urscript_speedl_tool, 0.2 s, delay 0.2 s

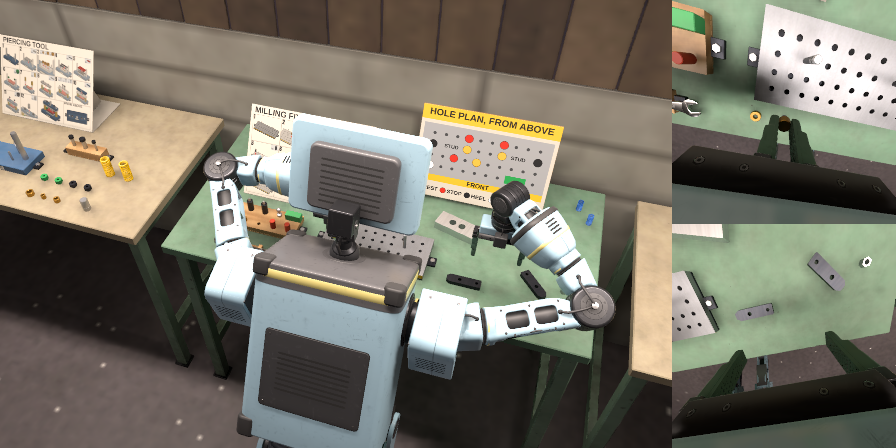R 380 1284 1074, -1 100 -1, 95 0 -31, 110. L -51 1352 1231, -1 100 0, 94 1 -33, 16. Base. Camera 1468, -3 73 68, 100 4 0

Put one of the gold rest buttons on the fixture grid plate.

speedl(in_tool([0.000, 0.000, 0.000, 0.00, 0.00, 0.00]), a=5) # right
rq_move(0) # right
speedl(in_tool([0.153, 0.092, 0.059, 0.00, 0.00, 0.00]), a=5) # left
rq_move(255) # left
set_base([0.000, 0.000, 0.00])
